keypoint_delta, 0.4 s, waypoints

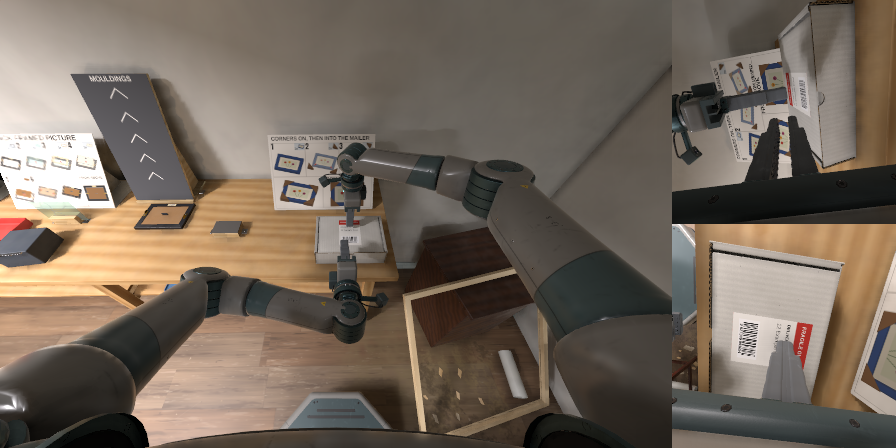R 48 616 556, 0 100 0, -1 0 100, 0. L 25 585 428, -1 27 96, 1 96 -27, 13. Base. Head 0 48. Camera 712, 0 75 67, 100 0 0

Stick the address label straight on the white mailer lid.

R500516479500499494500499503 L437466492501509499501489504 B500500500
